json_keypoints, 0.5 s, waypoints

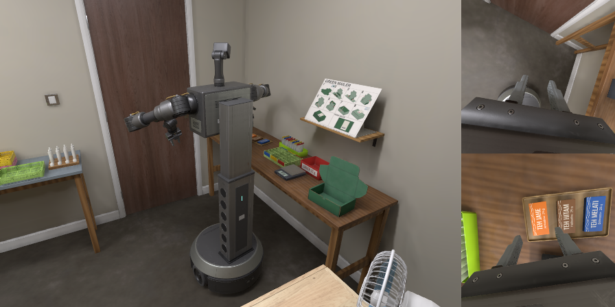R 498 -636 131, 4 -23 -97, -99 -17 0, 67. L 477 114 149, 34 -29 -90, -8 -96 28, 40. Base. Camera -1312 952 928, 73 -55 -41, -61 -79 -1
{"right": {"points": [493.3, -608.1, 247.5, 541.2, -628.9, 131.0, 455.8, -643.7, 130.8]}, "left": {"points": [436.7, 148.9, 256.4, 474.6, 85.5, 157.2, 479.5, 143.3, 140.5]}, "base": [0.0, 0.0, 0.000]}

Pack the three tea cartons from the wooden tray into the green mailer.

{"right": {"points": [499.5, -635.7, 176.6, 545.5, -661.2, 60.4, 459.1, -668.1, 60.0]}, "left": {"points": [437.1, 149.2, 256.2, 474.9, 85.8, 156.9, 479.8, 143.6, 140.2]}}
